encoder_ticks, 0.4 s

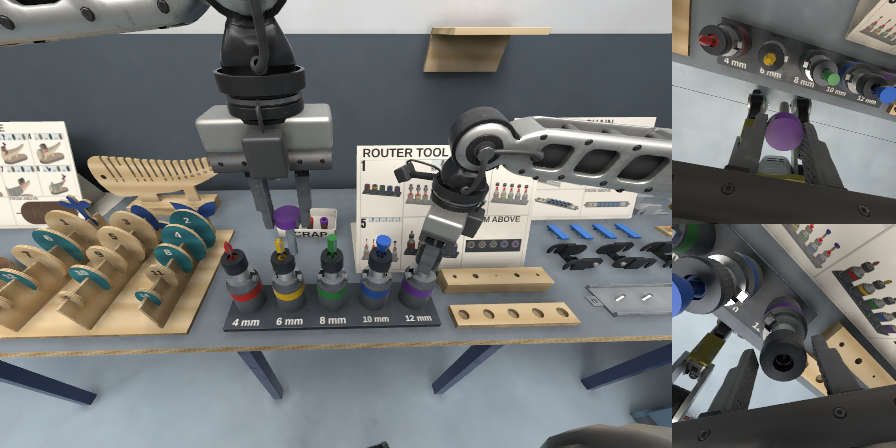R joints 97 65 -93 126 -85 91 -165, 348 -239 153, 0 1 -100, 72 -69 0, 54. L joints 115 15 -86 101 -64 95 -100, 345 -4 287, 0 0 -100, -14 -99 0, 33. Torso joints 432. Base. Camera 122 -18 463, 73 -16 -66, -21 -98 0
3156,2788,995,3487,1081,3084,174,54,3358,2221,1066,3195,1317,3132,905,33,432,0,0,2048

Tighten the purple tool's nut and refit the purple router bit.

3154,2789,995,3488,1080,3084,174,31,3358,2221,1066,3195,1317,3132,905,23,432,0,0,2048
